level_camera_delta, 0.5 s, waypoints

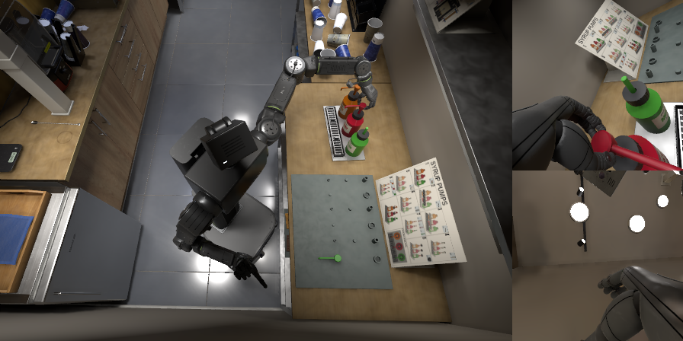R -8 903 39, 55 -57 -62, -45 -82 35, 81, tips 13 -10 103, 18 89 104, 3 90 105, -11 90 102, -24 88 86. L 498 1039 817, -3 100 1, -76 -3 64, 24, tips 14 -19 104, 19 -56 105, 5 -56 105, -9 -36 47, -18 -35 42. Base. Camera 1275, -1 91 42, 100 1 0

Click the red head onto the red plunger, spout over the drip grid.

R502500501500500500500t500500500i500500500m500500500r500500500l500500500 L501495501500500501485t501470489i499515495m500515495r500501500l500500500 B500500500
